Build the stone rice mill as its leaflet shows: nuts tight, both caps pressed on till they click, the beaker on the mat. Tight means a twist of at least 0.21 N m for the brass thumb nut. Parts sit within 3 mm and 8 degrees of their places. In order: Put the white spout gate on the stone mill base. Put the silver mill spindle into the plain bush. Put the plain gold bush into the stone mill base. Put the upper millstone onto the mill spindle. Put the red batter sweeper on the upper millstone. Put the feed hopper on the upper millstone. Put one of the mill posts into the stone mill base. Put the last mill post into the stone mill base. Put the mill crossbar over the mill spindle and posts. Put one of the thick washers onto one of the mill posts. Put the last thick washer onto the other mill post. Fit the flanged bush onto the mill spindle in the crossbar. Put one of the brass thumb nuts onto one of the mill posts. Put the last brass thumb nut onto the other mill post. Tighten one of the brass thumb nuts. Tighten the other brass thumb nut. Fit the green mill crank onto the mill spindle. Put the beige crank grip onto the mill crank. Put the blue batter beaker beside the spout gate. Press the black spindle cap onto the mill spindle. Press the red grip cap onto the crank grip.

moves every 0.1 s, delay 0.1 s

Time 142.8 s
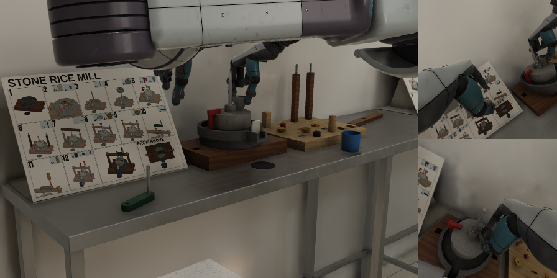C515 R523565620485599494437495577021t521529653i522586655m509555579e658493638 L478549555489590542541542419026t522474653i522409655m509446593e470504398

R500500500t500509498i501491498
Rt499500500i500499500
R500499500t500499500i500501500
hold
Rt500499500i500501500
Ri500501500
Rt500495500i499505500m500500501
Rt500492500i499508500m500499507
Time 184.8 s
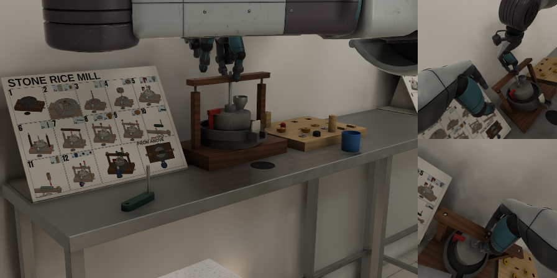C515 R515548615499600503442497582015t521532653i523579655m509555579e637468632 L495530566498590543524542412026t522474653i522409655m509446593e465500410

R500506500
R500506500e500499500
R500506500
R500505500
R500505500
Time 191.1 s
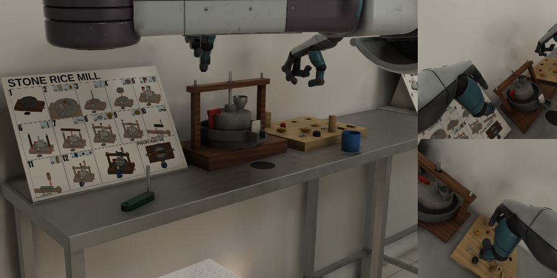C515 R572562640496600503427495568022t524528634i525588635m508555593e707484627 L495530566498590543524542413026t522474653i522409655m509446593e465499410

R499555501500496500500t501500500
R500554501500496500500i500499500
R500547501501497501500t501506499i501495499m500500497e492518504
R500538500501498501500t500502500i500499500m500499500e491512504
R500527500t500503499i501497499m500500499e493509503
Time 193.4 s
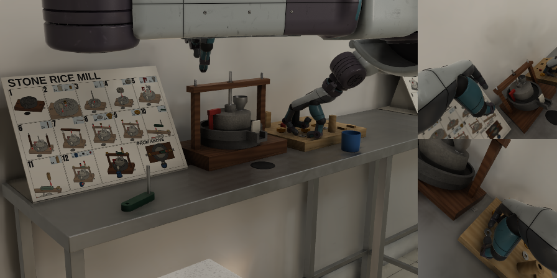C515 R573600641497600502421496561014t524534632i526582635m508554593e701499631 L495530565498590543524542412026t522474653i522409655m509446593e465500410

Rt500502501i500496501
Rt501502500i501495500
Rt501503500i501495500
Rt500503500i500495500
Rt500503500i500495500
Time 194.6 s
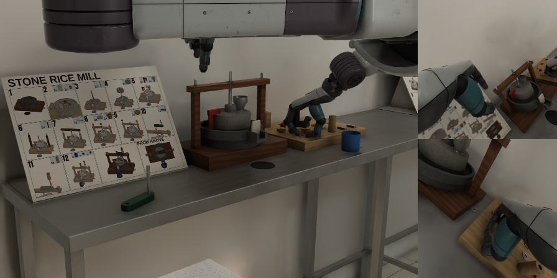C515 R573600641497600503421496561006t524537633i527574635m508554589e701499631 L495530565498590543524542412026t522474653i522409655m509446593e465500410

R500496499
R500485499m501500496
R500469500e507485497
R500455500e512481495
R499446500t500504499m500501498e513478494
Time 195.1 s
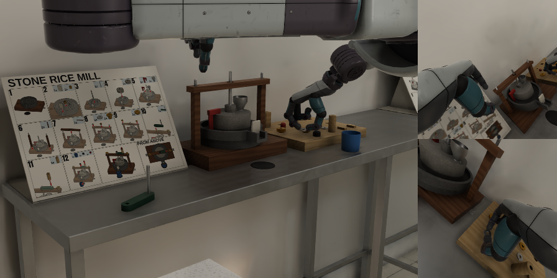C515 R573595641497600503421496561006t524537633i527574636m509554584e703496630 L495530566498590543524542412026t522474653i522409655m509446593e465500410

R498443500500499500500e511476494 Le500500500
R494444499500498500500e505477497
R488446497500497500500e498478498
R477446497500496500500e488474502
R468453495500495500500e474473506
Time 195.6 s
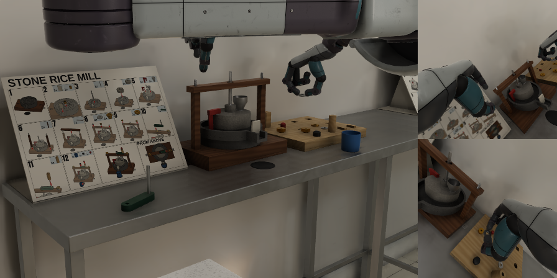C515 R570564640496600503419495559007t524537633i527574636m509555582e707486628 L495530566498590543524542413026t522474653i522409655m509446593e465500410

R459461493499495499500
R452466492500495500500
R452474492500494500500
R457479492500494500500e459483507
R465483494500495500500
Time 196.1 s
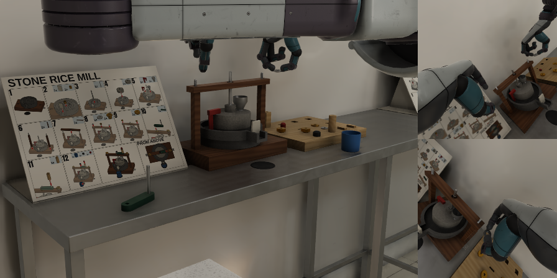C515 R549547637496600503414496551007t524537633i527574636m509555582e690474632 L495530566498590543524542412026t522474653i522409655m509446593e465500410

R473486496500496501500
R483496497
R491503499500499501500
R496508500
R499507500
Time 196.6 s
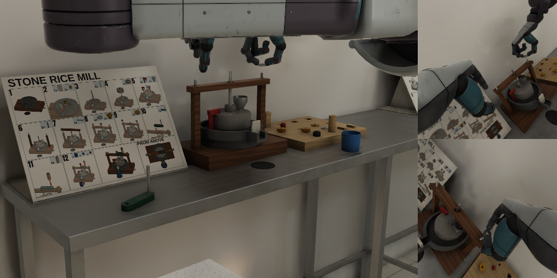C515 R538544635496600502412495547007t524537633i527574636m509555582e678470633 L495530566498590543524542412026t522474653i522409655m509446593e465500410

R500504500
R500503500
R500503500
hold
hold
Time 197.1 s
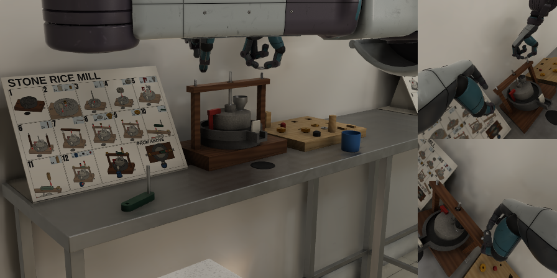C515 R538546635496600502412495547007t524537633i527574636m509555582e678472634 L495530565498590543524542412026t522474653i522409655m509446593e465500410

hold
R501501500498499500500
R501501500496499501500
R501502501495500501500
R500501501494500501500
R500501501494500501500
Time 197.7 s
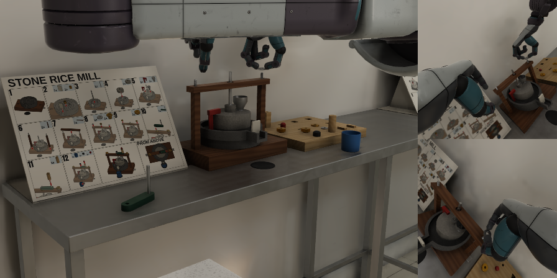C515 R539547635495600498412496547007t524537633i527574636m509555582e679473634 L495530566498590543524542412026t522474653i522409655m509446593e465500410

R500501501495500501500e502501500
hold
hold
hold
hold
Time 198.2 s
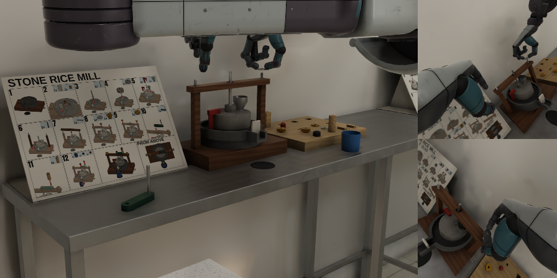C515 R538547635494599492412499547007t524537633i527574636m509555582e679473634 L495530566498590543524542412026t522474653i522409655m509446593e465500410

hold
R501501500501500499500
R501503499504500498500
R501504499505500498500t502504499i500496498m500500499
R500503499
R500502500
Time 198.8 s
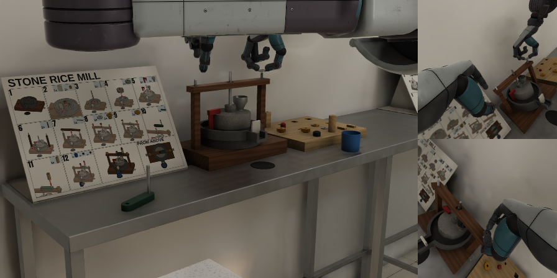C515 R539548635496600496412498547007t524537633i527574636m509555581e679473634 L495530566498590543524542412026t522474653i522409655m509446593e465500410

R500503500
R500504500
R500504500
R500505500
R500500500
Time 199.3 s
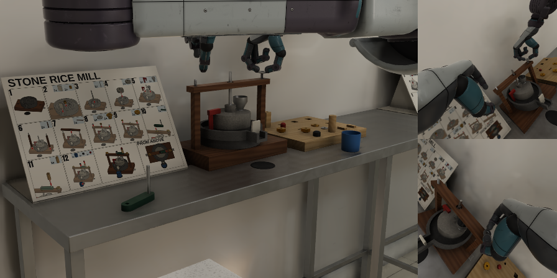C515 R539549635496600497412498547007t526537634i527574635m509555581e678474634 L495530566498590543524542412026t522474653i522409655m509446593e465500410

hold
hold
R500500500
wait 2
R500499500
R500497500
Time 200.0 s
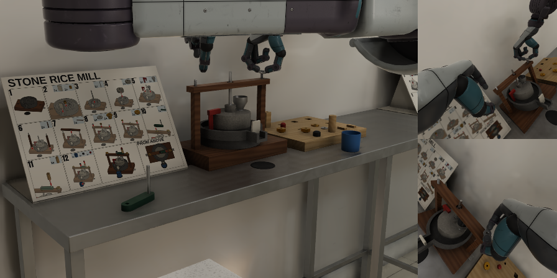C515 R539549635496600496412498547006t525537634i527573635m509555581e678474634 L495530566498590543524542412026t522474653i522409655m509446593e465500410

R500495500499500500500
R500496502497500501500
R501499503495500502500
R501502503495500501500t499504498i500498500
R501504501
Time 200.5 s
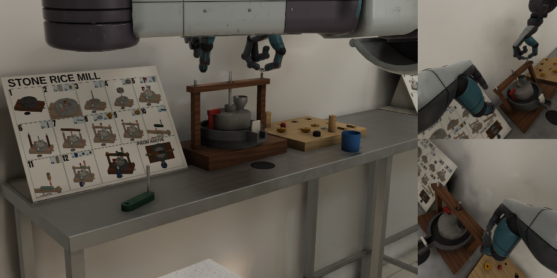C515 R539548635495600493412499547006t525537634i527573635m509555581e679474634 L495530565498590543524542412026t522474653i522409655m509446593e465500410

R500504500
R500504500
R500504500
R500506500
R500507500
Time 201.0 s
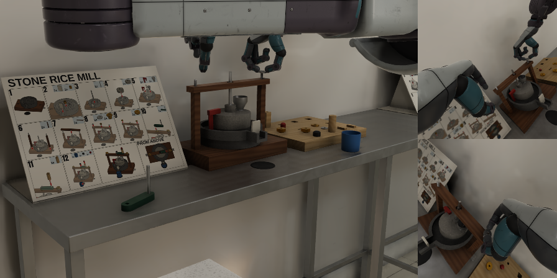C515 R539549635495599491412500547006t524538634i527573636m509555581e680475634 L495530565498590543524542412026t522474653i522409655m509446593e465500410

R500507501
R500507501
R500506500
hold
R500501500
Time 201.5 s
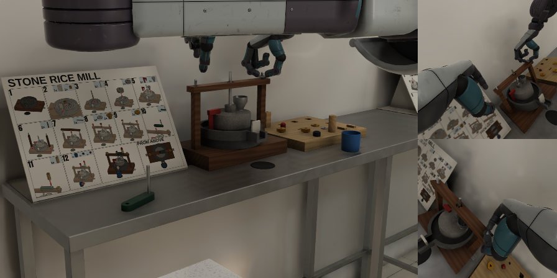C515 R539553635495599490412500547006t524538634i527573636m509555581e679477635 L495530566498590543524542412026t522474653i522409655m509446593e465500410

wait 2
Rt500503499i500498499
R500499500t500501500i500499500
Rt500499500i500501500
hold
Rt500498500i500502500
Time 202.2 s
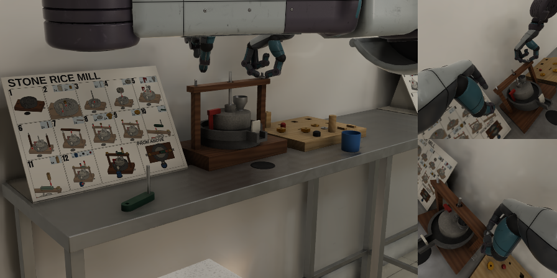C515 R539553635495599491412500547007t524537634i527574636m509555581e679477635 L495530566498590543524542412026t522474653i522409655m509446593e465500410

hold
Rt500496500i499506500m500499504
Rt500494500i499509499m500500507
Rt500493501i499510500m500499509
Rt500496500i499506500m499500507
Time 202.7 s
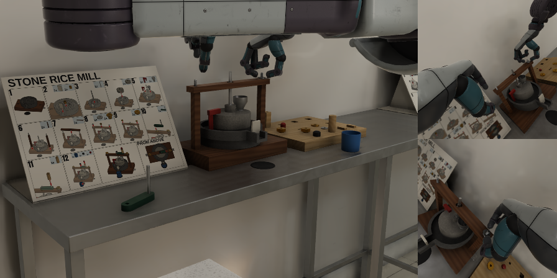C515 R539553635495599491412500547015t524532634i526581635m509554586e679477635 L495530566498590543524542412026t522474653i522409655m509446593e465500410

R500499500t500500499m499500505
R500493500e499494499
R500484500500501500500e500490498
R504483502500504499500m500500501e503488497
R510494504500507499500
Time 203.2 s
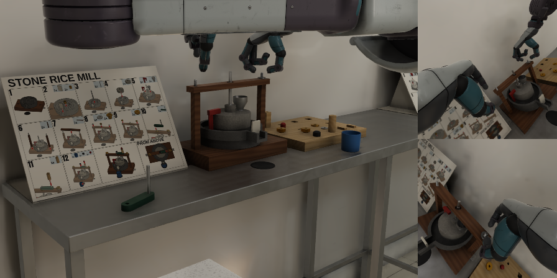C515 R539549635495599491412500548018t524531633i525585636m508554592e679475634 L495530566498590543524542412026t522474653i522409655m509446593e465499410

R515504509501512499500
R520511512501515499500
R524518513501518499500
R526521513501520499500
R526522513501521498500e509506499
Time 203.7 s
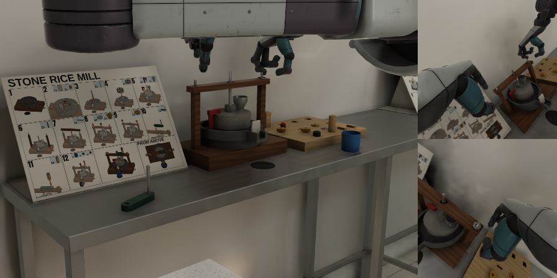C515 R548553641494600493426500567018t524531633i525585636m508554593e685476633 L495530566498590543524542412026t522474653i522409655m509446593e465500410

R526521514502521498500
R526520514502521498500
R527522514501521498500
R527522514501521498500
R527522515502521498500e501507501
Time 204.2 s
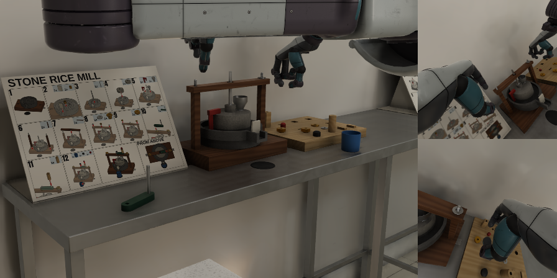C515 R561563648494600496455501589018t524531633i525585636m508554593e690480633 L495530565498590543524542412026t522474653i522409655m509446593e465500410

R526521514502521498500e499505501
R526521514501521497500e498504502
R526523514501521497500
R526521515502521498500
R526521515502521498500
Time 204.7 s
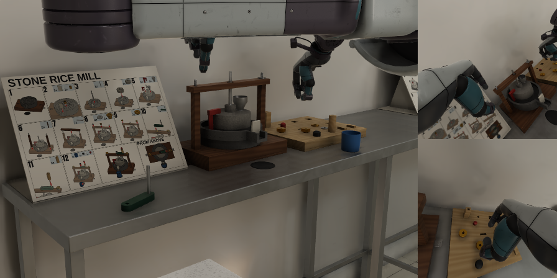C515 R574574655496600500489499599018t524531633i525585636m508554593e691484633 L495530565498590543524542412026t522474653i522409655m509446593e465500410

R527522514501521498500e495508502
R526521514501521498500e493506502
R525521514501521497500
R524519514501520497500
R524520512501518498500
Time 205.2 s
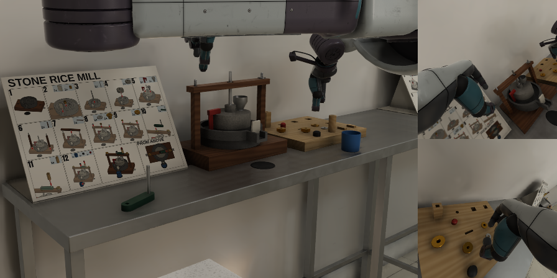C515 R587584663499600503526497597018t524531633i525585636m508554593e690488634 L495530566498590543524542413026t522474653i522409655m509446593e465500410

R521520511501516498500
R517521509501513498500e494508502
R511521506500509499500e492507502
R505519503500505499500
R501515500
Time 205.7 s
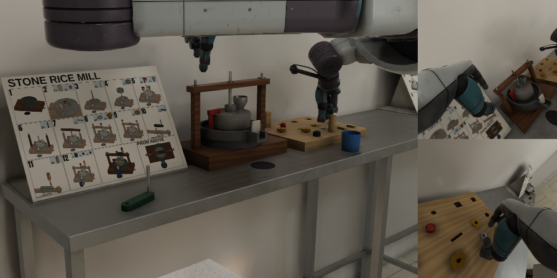C515 R596594668502600504547496588018t524531633i525585636m508554593e688493635 L495530566498590543524542412026t522474653i522409655m509446593e465500410

R499509500
R500504500
R500502500
hold
hold
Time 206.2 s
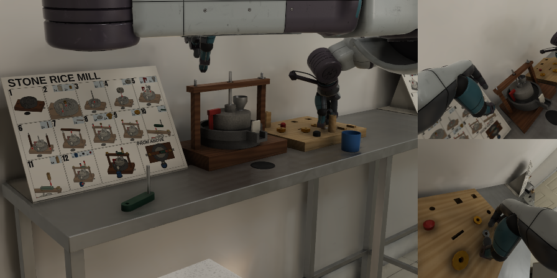C515 R596597667502600504547496588018t524531633i525585636m508554593e686495635 L495530566498590543524542412026t522474653i522409655m509446593e465500410

R500501500i500499500
R501506500501500500500t500503501i500496500
R501510500t500505501i501495500
R501509500t500504500i501495500
Rt500503500i501495500
R501502501i501495500
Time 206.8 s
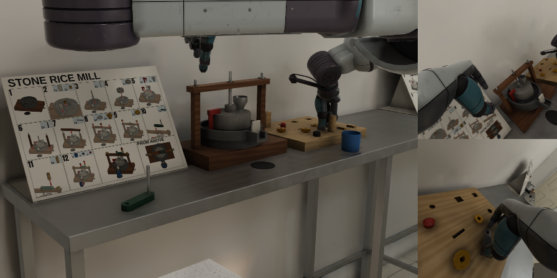C515 R596600667502600504547495588013t524534633i526581636m508554593e686497635 L495530565498590543524542412026t522474653i522409655m509446593e465500410

Rt500502500i500495500
Rt500502500i500495500
Rt500503500i500495500
Rt500499500i500499500
Rt501501499i501498498m500500499
Rt501502499i501497498m500499496
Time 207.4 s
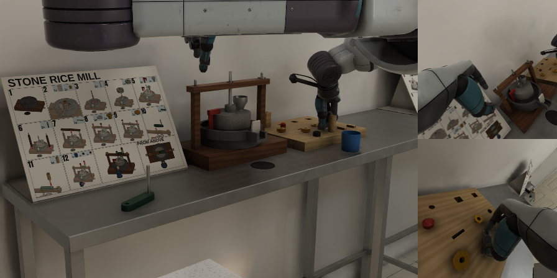C515 R596600668502600505547495588007t524536633i527574636m508554593e686497635 L495530565498590543524542412026t522474653i522409655m509446593e465500410

Rt501504499
Rm500500496
Rt500503499m501500496
hold
R500496500m500500496
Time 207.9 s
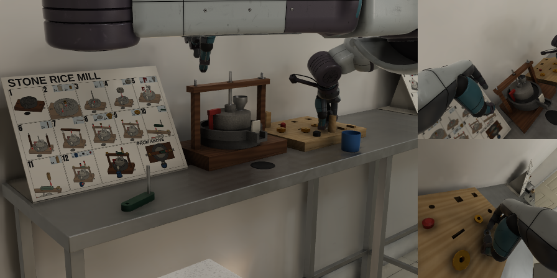C515 R596600668502600505547495588007t524537633i527575635m508554587e686497635 L495530565498590543524542412026t522474653i522409655m509446593e465500410

R500485500e504491499
R495473496500498500500t500504499i500496499m500500497e503486499
R488467487500495500500m500501497e503485499
R479467476500491500500e497486500
R470468468500489500500t501503499e488485502
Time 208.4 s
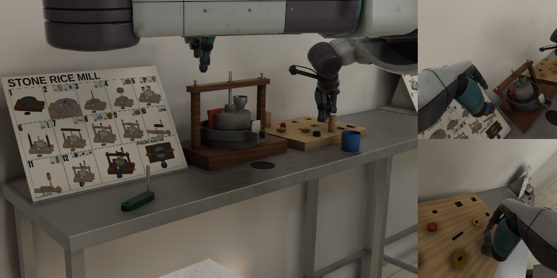C515 R594591666502600505545495589007t524537633i527574636m509554583e687493635 L495530566498590543524542412026t522474653i522409655m509446593e465500410

R465471463500487500500e482485503
R464473461500486500500m500500501e481486503
R463470462500485500500e478484502
R464471461500485500500m500501500e477486502
R463470461500485500500e476483502
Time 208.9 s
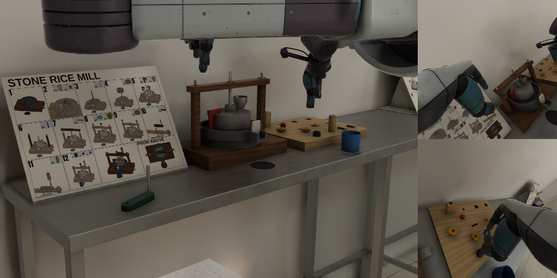C515 R578577648501600506523494597007t524537633i527574636m509555582e679485636 L495530566498591542524542412026t522474653i522409655m509446593e465500410

R465473461499485500500e474484501
R464470462499486500500e474483500
R464470462499486500500e472483499
R464472461499486500500e469483498
R464471461500485500500m500499501e470481497
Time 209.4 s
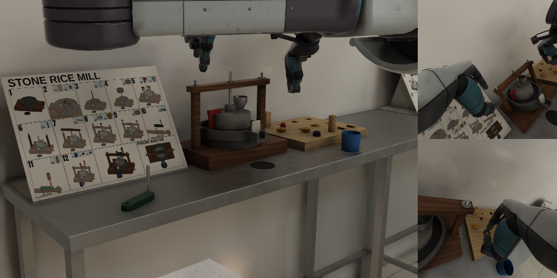C515 R560562628500600506499494600008t524537633i527574636m509556581e666477636 L495530566498590543524542412026t522474653i522409655m509446593e465499410

R464470461500485500500i500497499m500499502e470481496
R464471461499485500500t500502499m500499503e470483495
R462473461499486500500e467483494
R460479461499486500500e464484493
R457485462500485501500e460488491
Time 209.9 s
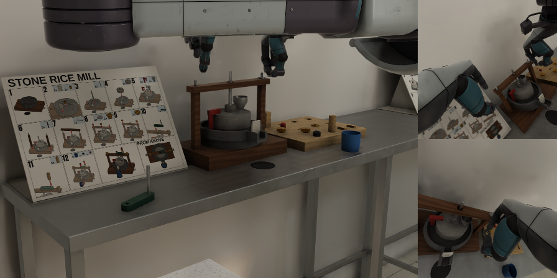C515 R543548609499600506473494596007t524537633i527574636m509554584e649468634 L495530566498590543524542412026t522474653i522409655m509446593e465500410

R454491463500485501500e458494491
R451495469499485500500e460500492
R447493480499485500500t500503499e464498491
R445490493500484501500i501497498e471500492
R445486503500485501500t501505499i501495498m500500499e477499493
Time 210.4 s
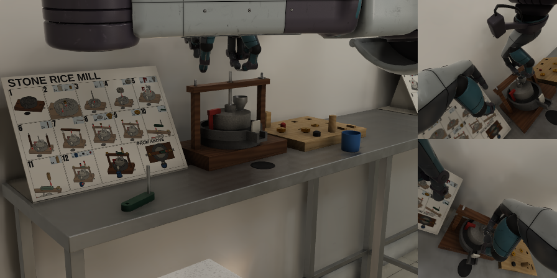C515 R519542592498600505450495586007t524537633i527574636m509554584e629464629 L495530565498590543524542412026t522474653i522409655m509446593e465500410

R449486510500487501500m500501498e481503495
R455487512499489501500m500501497e483503495
R465492510500491502500e487503496
R474497508500493502500t500505498e491505498
R484506506e494508500
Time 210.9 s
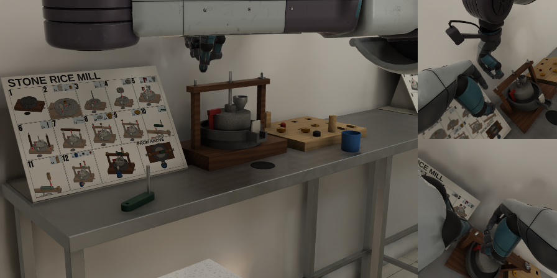C515 R495536594498600504432495573007t524537634i527574636m509555582e617464625 L495530566498590543524542412026t522474653i522409655m509446593e465500410

R493516504500498501500e496512502
R498523501t501504498e498513503
R500521501t501503499i501497499m500500501e500510503
R500517501m500499502e499509502
R500509500m500499503e500504501
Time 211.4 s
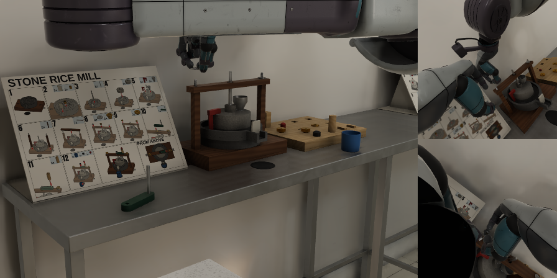C515 R491543596497600504429495571007t524537634i527574636m509555581e615469626 L495530566498590543524542412026t522474653i522409655m509446593e465500410

R500507500i500497498
hold
R500503501t500504498
R501504501i500496498
R501505501502500500500i501496498m500500499
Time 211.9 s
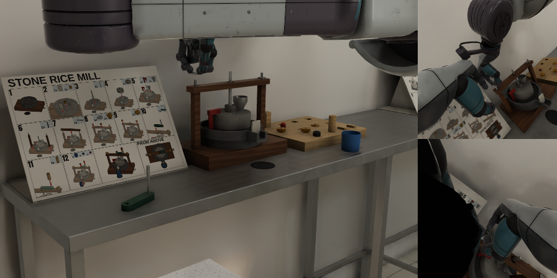C515 R490545596496600502429495570007t524537634i527574636m509554584e615470626 L495531566498591542524542412026t522474653i522409655m509446593e465500410

Rt501505498i501495498m500501498
hold
Rm500501498
hold
R500502500503501499500
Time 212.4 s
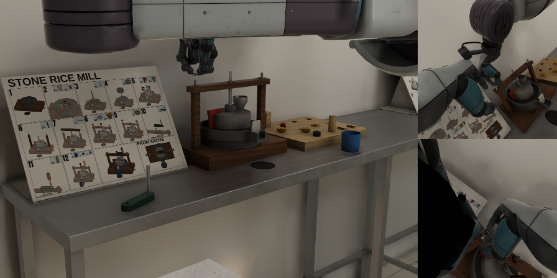C515 R491546596495600501429496570007t524537634i527574636m509556582e616471627 L495531566498590543524542413026t522474653i522409655m509446593e465500410

R500503501503501497500
R500505501503501496500
R500500500500500500500 L500500500500500500500
hold
hold
hold
